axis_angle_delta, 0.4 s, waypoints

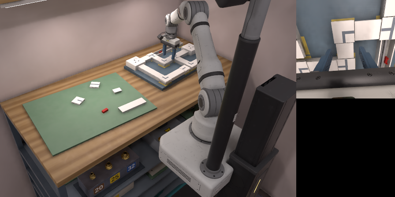R 630 -331 951, 0 1 -100, 100 7 0, 60. Base. Camera -367 762 1744, 58 -54 -61, -66 -75 4

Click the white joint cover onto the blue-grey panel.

position: 2.6 15.7 1.3; rotation: -0.01 0.03 1.00 13.4
